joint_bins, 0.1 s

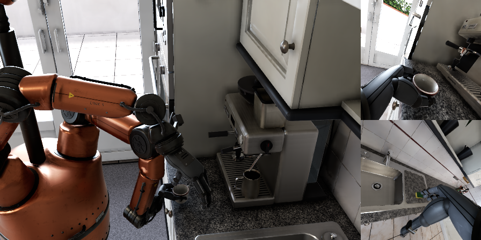R joints -29 40 3 73 -47 51 49, 587 39 408, 0 0 -100, 100 0 0, 81, tips 13 -10 103, 18 89 104, 3 90 105, -11 90 102. L joints -5 82 -12 113 -86 83 -86, 332 325 49, 55 77 -31, 81 -58 0, 47, tips 13 -8 105, 18 -68 105, 3 -68 105, -11 -66 102. Torso joints 301. Camera 961 -482 1000, -52 67 -53, 79 61 -1

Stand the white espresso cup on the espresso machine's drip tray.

128 128 128 127 128 128 128 255 128 128 128 128 128 128 128 128 128 128 128 128 128 117 123 138 120 126 126 103 128 128 128 128 128 128 128 128 128 128 128 128 127
